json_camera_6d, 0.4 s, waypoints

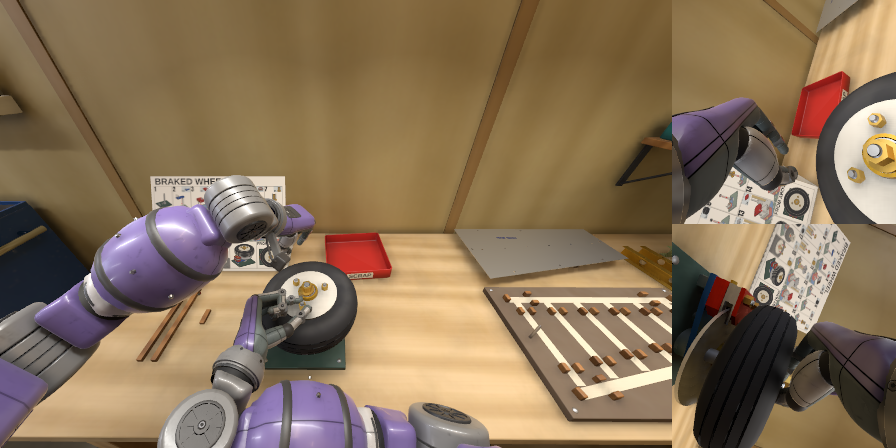R -69 154 428, 73 -16 66, -65 -47 60, 5, tips 15 32 125, 16 59 126, 7 45 63, -10 43 56. L -94 48 507, -23 57 79, -65 52 -56, 9, tips 15 -29 124, 15 -64 125, 6 -43 74, -10 -40 66. Base. Head 0 34. Camera 1358, 0 -83 -56
{"right": {"position": [-0.069, 0.154, 0.428], "rotation": [-0.213, 0.871, 0.444, -0.647, -0.465, 0.603], "gripper": 0.005, "thumb": [0.015, 0.032, 0.125], "index": [0.016, 0.059, 0.126], "middle": [0.007, 0.045, 0.063], "ring": [-0.010, 0.043, 0.056]}, "left": {"position": [-0.094, 0.048, 0.507], "rotation": [0.727, 0.639, -0.251, -0.647, 0.516, -0.562], "gripper": 0.009, "thumb": [0.015, -0.029, 0.124], "index": [0.015, -0.064, 0.125], "middle": [0.006, -0.043, 0.074], "ring": [-0.010, -0.040, 0.066]}, "base": [0.000, 0.000, 0.000], "head": [0.001, 0.600]}

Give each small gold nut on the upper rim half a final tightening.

{"right": {"position": [-0.069, 0.154, 0.427], "rotation": [-0.213, 0.871, 0.444, -0.648, -0.465, 0.603], "gripper": 0.010, "thumb": [0.015, 0.029, 0.124], "index": [0.015, 0.064, 0.126], "middle": [0.007, 0.045, 0.069], "ring": [-0.010, 0.042, 0.062]}, "left": {"position": [-0.094, 0.048, 0.507], "rotation": [0.727, 0.639, -0.251, -0.647, 0.516, -0.562], "gripper": 0.009, "thumb": [0.015, -0.030, 0.124], "index": [0.015, -0.065, 0.125], "middle": [0.006, -0.043, 0.074], "ring": [-0.010, -0.040, 0.066]}, "base": [0.000, 0.000, 0.000], "head": [0.001, 0.600]}
